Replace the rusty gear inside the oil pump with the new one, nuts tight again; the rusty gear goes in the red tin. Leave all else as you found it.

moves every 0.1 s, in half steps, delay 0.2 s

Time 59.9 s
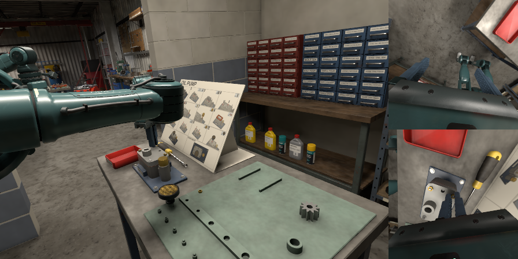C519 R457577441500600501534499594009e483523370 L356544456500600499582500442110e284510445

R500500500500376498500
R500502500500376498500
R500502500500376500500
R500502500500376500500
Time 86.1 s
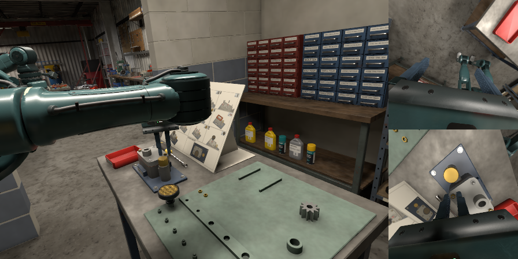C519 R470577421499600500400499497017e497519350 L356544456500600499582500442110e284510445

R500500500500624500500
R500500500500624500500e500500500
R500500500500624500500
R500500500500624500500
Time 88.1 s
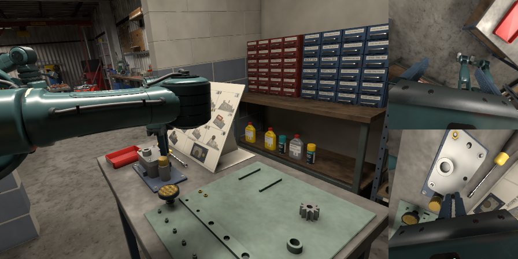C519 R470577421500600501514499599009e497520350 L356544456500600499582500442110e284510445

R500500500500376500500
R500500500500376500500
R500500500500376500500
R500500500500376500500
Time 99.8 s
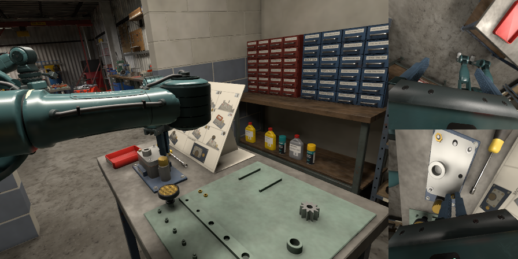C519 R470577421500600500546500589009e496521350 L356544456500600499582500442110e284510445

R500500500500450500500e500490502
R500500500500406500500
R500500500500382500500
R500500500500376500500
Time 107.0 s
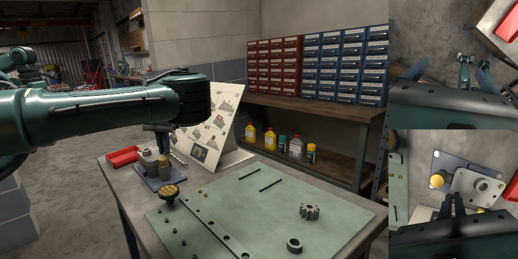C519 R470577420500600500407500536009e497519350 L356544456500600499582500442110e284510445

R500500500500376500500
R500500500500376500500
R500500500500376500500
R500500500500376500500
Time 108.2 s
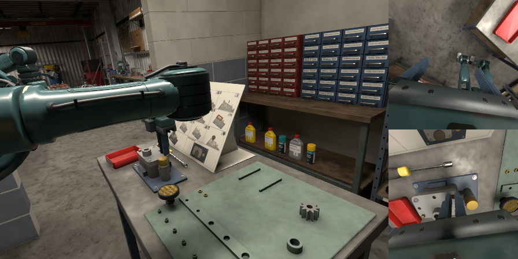C519 R470577421500600501568501427009e497517350 L356544456500600499582500442110e284510445

R500500500500444500500
R500496500500468500500
R500492500
hold
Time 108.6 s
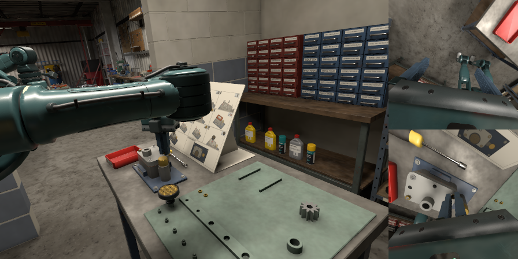C519 R470577421500600501596501473009e497517350 L356544456500600499582500442110e284510445

hold
hold
R500490498500516500500
R504480494500538500500
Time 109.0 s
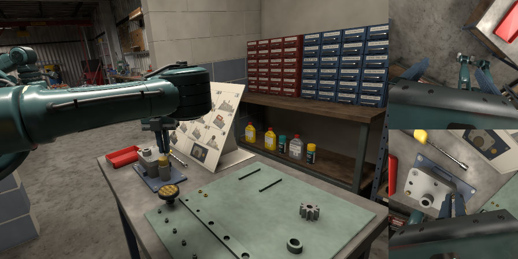C519 R470576421500600501597501478009e497516350 L356544456500600499582500442110e284510445

R517476478500568500500
R533480457498592500500
R549492437500608500500
R560510421500614500500e524500413
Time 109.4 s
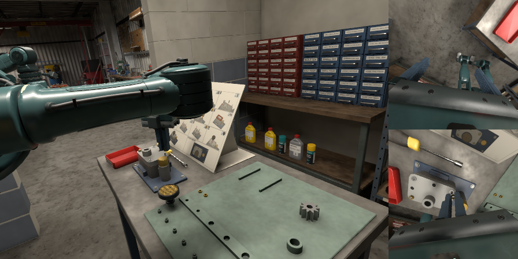C519 R471573419500600501588501453009e498515347 L356544456500600499582500442110e284510445

R566528414500616500500e520502406
R564536416498616502500
R564544416498618502500
R562548417500616500500
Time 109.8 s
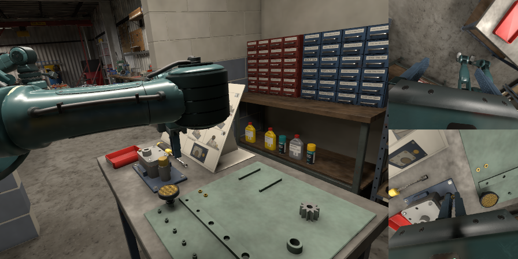C519 R483574403500600501527501404009e503515330 L356544456500600499582500442110e284510445

R560548421500612498500
R556548427498606500500
R545548443498582500500
R529544461500554500500
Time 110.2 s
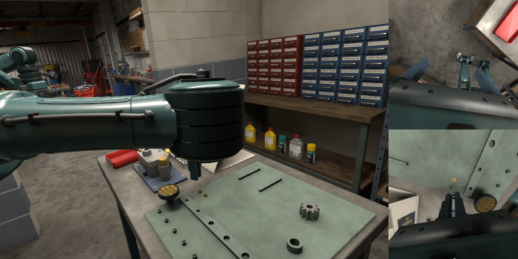C519 R496583386500600501446501416009e503518311 L356544456500600499582500442110e284510445

R514536482500526500500
R504528496
R500520502
R500512500
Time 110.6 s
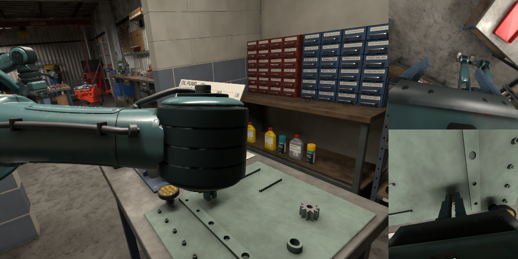C519 R503592377500600500415500447009e502521303 L356544456500600499582500442110e284510445

hold
hold
R500510500500500500511
hold
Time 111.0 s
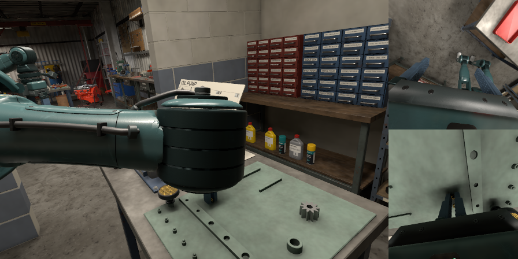C519 R503594377500600501415500447009e502521304 L356544456500600499582500442110e284510445

R500508500
hold
R506506504
R504498504
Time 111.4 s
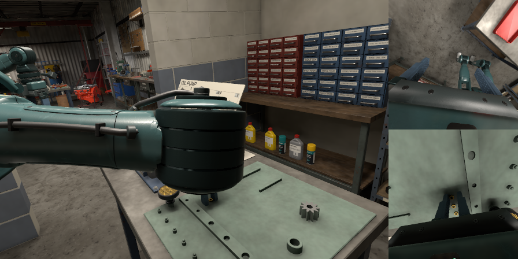C519 R502594377500600500415500447019e502521304 L355544456500600499582500442110e284510445

R500486508500506500503
R484466518500524500500
R467450533500544500500e505486526
R449446549500568500500e507486548
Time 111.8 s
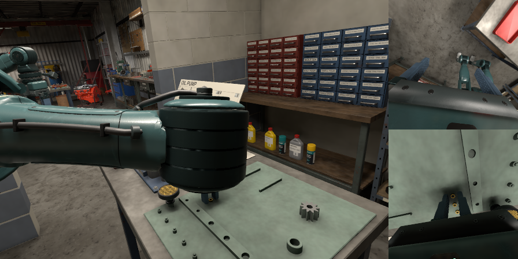C519 R503593378500600500413500451022e502521304 L356544456500600499582500442110e284510445

R437448561500586500500e507486564
R432448568500596500500
R430446570500600500500
R430452570498600500500
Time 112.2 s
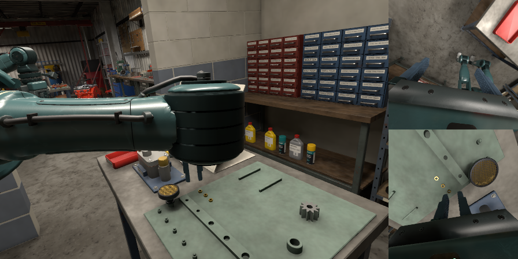C519 R491582389500600501400500500022e503518312 L356544456500600499582500442110e284510445

R430460572498600500500
R426472574500600500500
R424484574500598500500e480490590
R424492576500598500500
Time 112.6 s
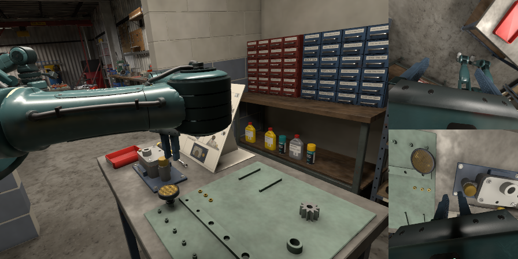C519 R476572404500600500425500566022e503517330 L356544456500600499582500442110e284510445

R424496578500598500500
R422496578502598500500
R424498574502596500500
R434504566500586500500
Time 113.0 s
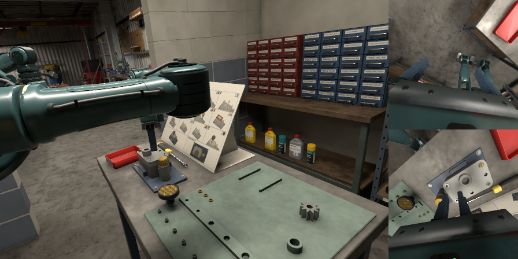C519 R460570420500600500486500599022e497515350 L356544456500600499582500442110e284510445

R445510555500570500500
R465514535500544500500
R484514516502522500500
R496510504502508500500
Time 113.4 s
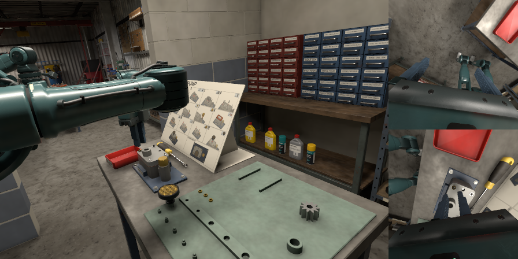C519 R446571432500600500542500591022e487516367 L356544456500600499582500442110e284510445

hold
hold
hold
R500504500500500500496
R500510500
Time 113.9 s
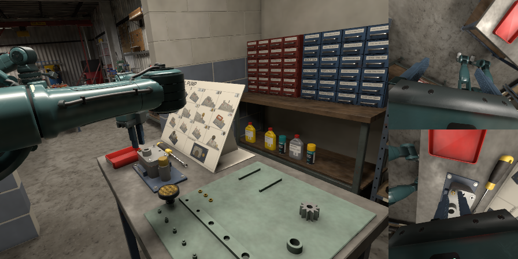C519 R445573433500600501547500588022e485517369 L356544456500600499582500442110e284510445

R500516500
R500520500
R500516500
R500510500
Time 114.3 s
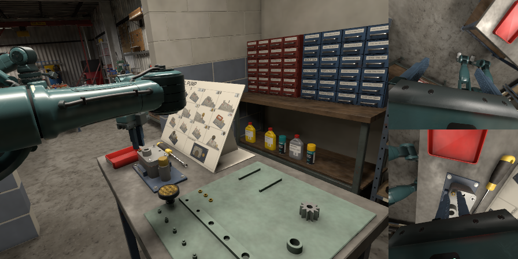C519 R445575433500600501547500588018e485518369 L356544456500600499582500442110e284510445

R500504500
hold
hold
hold
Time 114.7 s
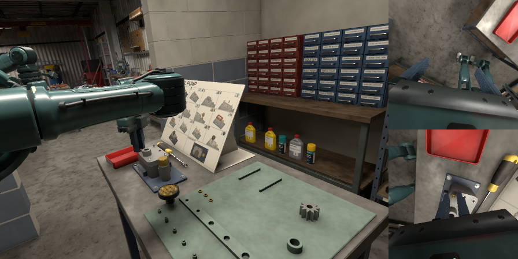C519 R445577433500600501547500588018e485519369 L356544456500600499582500442110e284510445

hold
R500502500502500500482
hold
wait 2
R500500500500490500500
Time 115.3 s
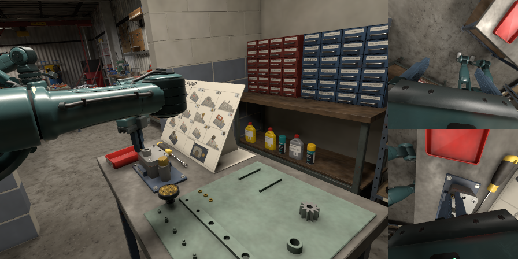C519 R445577433500600501547499588009e485519368 L356544456500600499582500442110e284510445

R500500500500450500500
R500500500500404500500
R500500500500382500500
R500500500500378498500
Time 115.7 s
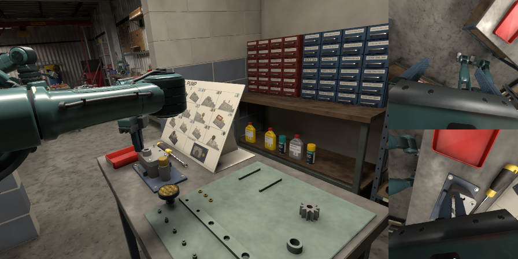C519 R445577433499600501525499597009e485519368 L356544456500600499582500442110e284510445

R500500500500376498500
R500500500500376498500
R500500500500376500500
R500500498500376500500
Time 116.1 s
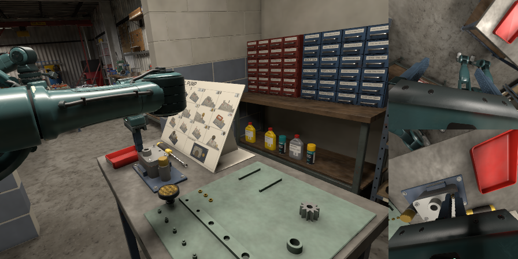C519 R445577434500600501440499580009e485519369 L356544456500600499582500442110e284510445

R500500498500376500500
R500500498500376500500e502490498
R500500498500376500500
R500500500500376500500
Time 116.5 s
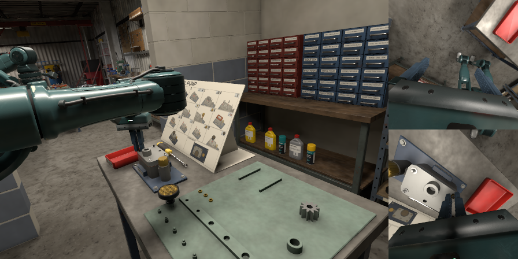C519 R445577434500600501400499503009e485518369 L356544456500600499582500442110e284510445

R500500500500376498500
R500500498500376500500
R500500498500376500500
R500500498500376500500
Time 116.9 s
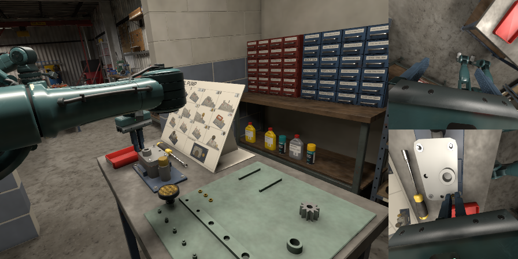C519 R445577434500600501435501424009e485517369 L356544456500600499582500442110e284510445

R500500500500376500500
R500500500500376498500
R500500500500374498500
R500500500500376500500
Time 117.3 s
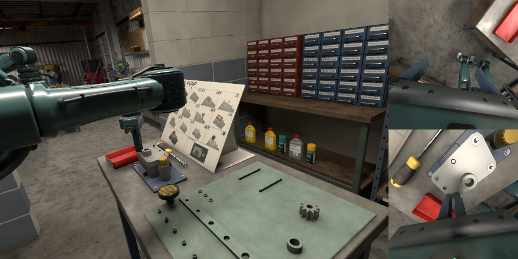C519 R445577433499600501519501402009e485517369 L356544456500600499582500442110e284510445

R500500500500376500500
R500500500500378500500
R500500500500392500500
R500500500500412500510
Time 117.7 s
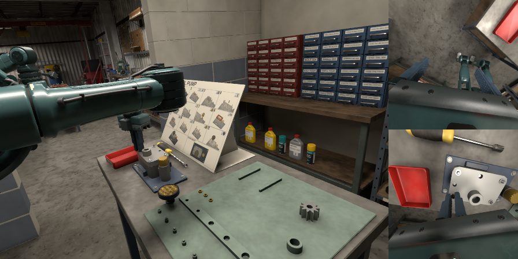C519 R445577433499600501589501453009e485517369 L356544456500600499582500442110e284510445

R500500500500448500508
hold
hold
R500500500500510500500
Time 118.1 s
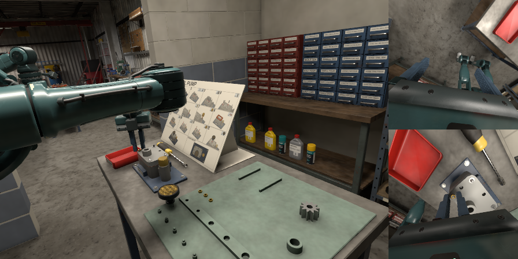C519 R445577433499600501600501504017e485517369 L356544456500600499582500442110e284510445

R500500500500550500500e502492498
R500500500500594500500
R500498500500618500500
R500498500500624500500
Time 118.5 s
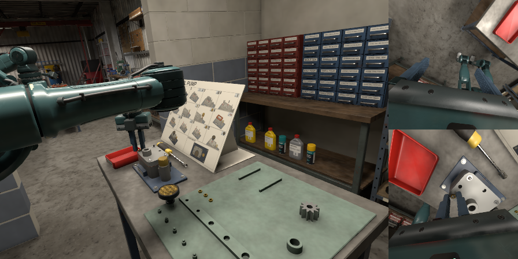C519 R445577433499600501598501480017e485516369 L356544456500600499582500442110e284510445

R500500500500624500500
R500502500500624500500
R500500500500624500500
R500500500500624502500
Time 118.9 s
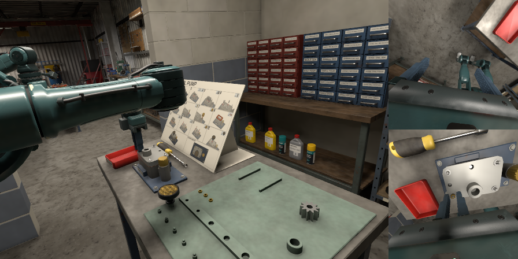C519 R445577433500600501547501412017e485516369 L356544456500600499582500442110e285510445

R500500500500624502500
R500500500500624500500
R500500500500624500500
R500500500500624500500
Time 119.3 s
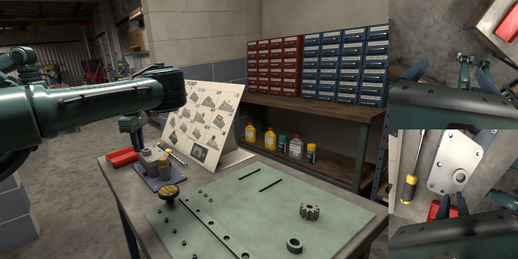C519 R445577433499600501460501409017e485517369 L356544456500600499582500442110e285510445

R500500500500624500500
R500500500500624500500
R500500500500624502500
R500500500500624502500
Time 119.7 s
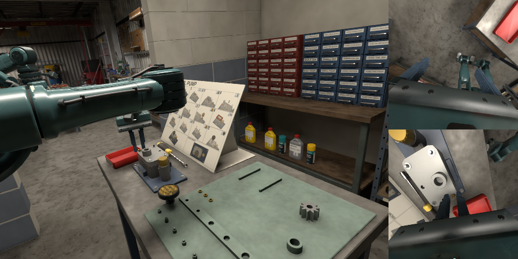C519 R445577433500600501403500475017e485517369 L356544456500600499582500442110e285510445

R500500500500624500500
R500500500500624500500
R500500500500624500500
R500500500500624500500
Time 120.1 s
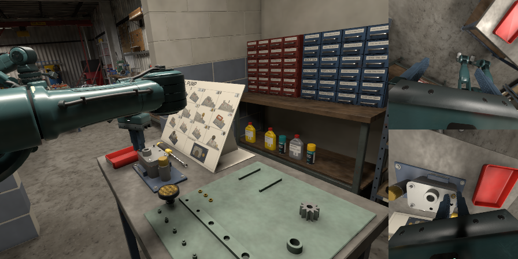C519 R445577433500600501420499560017e485518368 L356544456500600499582500442110e285510445

R500500500500624500500
R500500500500620502500
R500500500500606502500
R500500500500588500500
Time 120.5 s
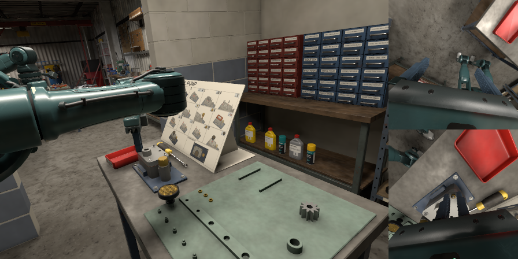C519 R445577433500600501497499600017e485519368 L356544456500600499582500442110e285510445

R500500500498552500500
hold
R500502500500502500500
hold
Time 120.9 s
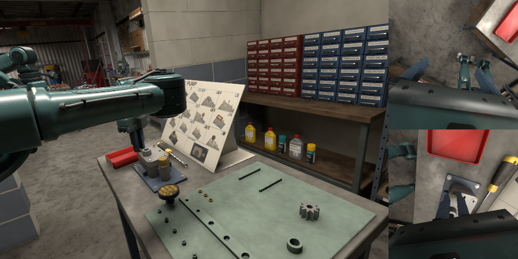C519 R445577433500600501547500588017e485520368 L356544456500600499582500442110e285510445

hold
R500500500500500500483
hold
hold
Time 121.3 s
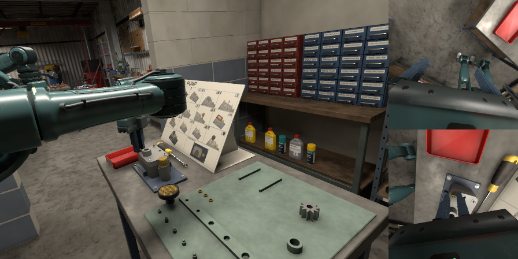C519 R445577433500600501547499588016e485520368 L356544456500600499582500442110e285510445

hold
R500498500500492500500
R500498500500450500500
R500498500500404500500
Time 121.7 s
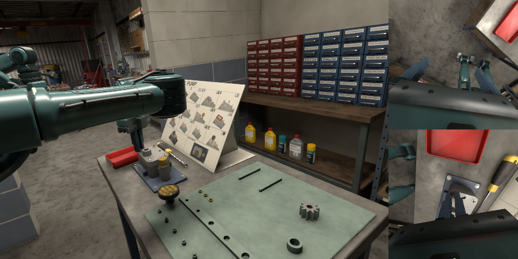C519 R445577433500600501546499589009e485520368 L356544456500600499582500442110e285510445

R500498500500382500500e500492500
R500498500500378500500
R500498500502376498500
R500498500502376500500
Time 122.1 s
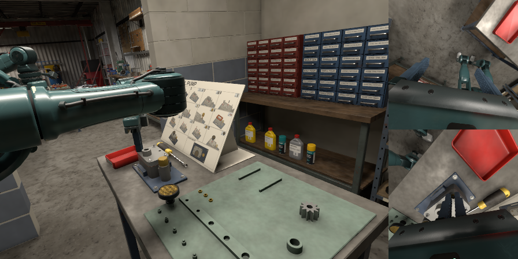C519 R445577433499600501481499598009e485519369 L356544456500600499582500442110e284510445

R500498500500376500500
R500498498500376500500
R500498498500376498500
R500498498500376498500
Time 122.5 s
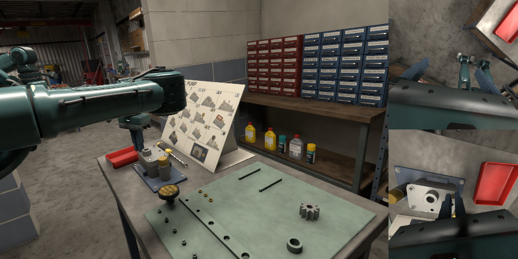C519 R445577434499600501411499546009e485518369 L356544456500600499582500442110e284510445

R500498498500376500500
R500498498500376500500
R500498498500376500500
R500498498500376500500e502490498
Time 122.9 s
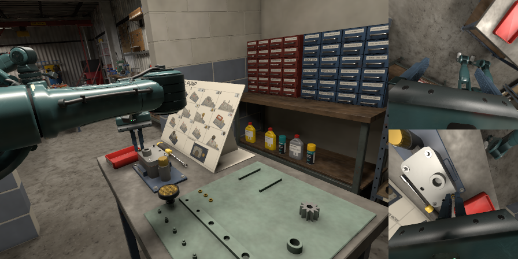C519 R445577434499600501409500459009e485518369 L356544456500600499582500442110e284510445

R500498500500376498500
R500498500500376498500
R500498500500376498500
R500498500500376500500
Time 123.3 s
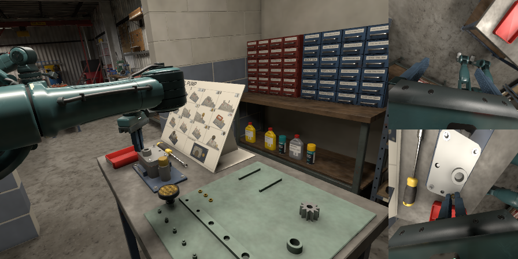C519 R445577433500600501475501403009e485517369 L356544456500600499582500442110e284510445

R500498500500378500500
R500498500500378500500
R500498500500376500500
R500498500500378500500
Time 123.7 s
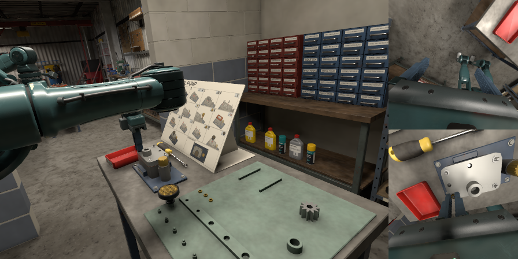C519 R445577433499600501559501420009e485517369 L356544456500600499582500442110e284510445

R500498500500392500500
R500498500502412500510
R500498500502448500508
hold
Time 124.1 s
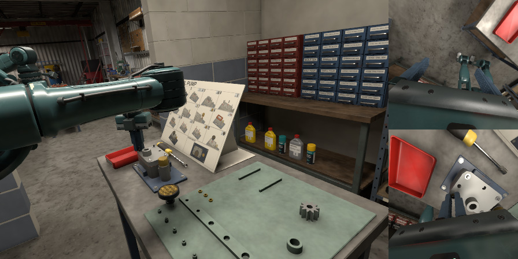C519 R445577433499600501599501489010e485517369 L356544456500600499582500442110e284510445

hold
R500502500500508500500
R500500500500550500500
R500500500498596500500
